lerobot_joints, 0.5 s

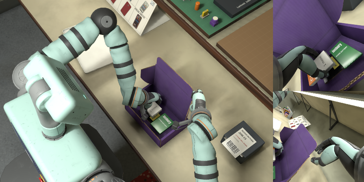R joints 42 49 -20 123 81 -72 40, 480 -105 264, 24 38 -89, 69 58 43, 22, tips 13 22 104, 17 57 106, 4 56 106. L joints 109 30 -121 117 67 -74 154, 424 48 63, -1 1 -100, -100 -5 1, 51, tips 13 -7 105, 18 -70 105, 3 -70 105. Torso joints 294. Base. Camera -35 -470 1312, 31 42 -85, 81 -59 0
{"right_j1.pos": 42.5, "right_j2.pos": 49.2, "right_j3.pos": -19.6, "right_j4.pos": 123.1, "right_j5.pos": 81.0, "right_j6.pos": -72.2, "right_j7.pos": 40.5, "right_grip.pos": 27, "right_thumb_x.pos": 12.8, "right_thumb_y.pos": 22.0, "right_thumb_z.pos": 104.4, "right_index_x.pos": 17.5, "right_index_y.pos": 56.6, "right_index_z.pos": 105.5, "right_middle_x.pos": 3.8, "right_middle_y.pos": 56.4, "right_middle_z.pos": 105.6, "left_j1.pos": 108.6, "left_j2.pos": 29.5, "left_j3.pos": -120.8, "left_j4.pos": 117.2, "left_j5.pos": 67.0, "left_j6.pos": -74.0, "left_j7.pos": 153.6, "left_grip.pos": 63, "left_thumb_x.pos": 12.7, "left_thumb_y.pos": -6.7, "left_thumb_z.pos": 105.0, "left_index_x.pos": 17.9, "left_index_y.pos": -69.9, "left_index_z.pos": 105.0, "left_middle_x.pos": 3.3, "left_middle_y.pos": -70.2, "left_middle_z.pos": 104.9, "t1.pos": 294.2, "forward.pos": 0.0, "left.pos": 0.0, "turn_left.pos": 0.0}

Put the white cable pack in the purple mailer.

{"right_j1.pos": 80.7, "right_j2.pos": 31.6, "right_j3.pos": -48.7, "right_j4.pos": 109.2, "right_j5.pos": 82.6, "right_j6.pos": -127.3, "right_j7.pos": 115.7, "right_grip.pos": 28, "right_thumb_x.pos": 13.0, "right_thumb_y.pos": 22.6, "right_thumb_z.pos": 104.4, "right_index_x.pos": 18.0, "right_index_y.pos": 56.7, "right_index_z.pos": 105.5, "right_middle_x.pos": 3.8, "right_middle_y.pos": 56.4, "right_middle_z.pos": 105.7, "left_j1.pos": 100.3, "left_j2.pos": 29.0, "left_j3.pos": -119.1, "left_j4.pos": 113.8, "left_j5.pos": 61.6, "left_j6.pos": -76.8, "left_j7.pos": 153.5, "left_grip.pos": 44, "left_thumb_x.pos": 12.8, "left_thumb_y.pos": -19.2, "left_thumb_z.pos": 103.6, "left_index_x.pos": 17.7, "left_index_y.pos": -61.5, "left_index_z.pos": 104.4, "left_middle_x.pos": 3.3, "left_middle_y.pos": -65.5, "left_middle_z.pos": 104.3, "t1.pos": 294.1, "forward.pos": 0.0, "left.pos": 0.0, "turn_left.pos": 0.0}
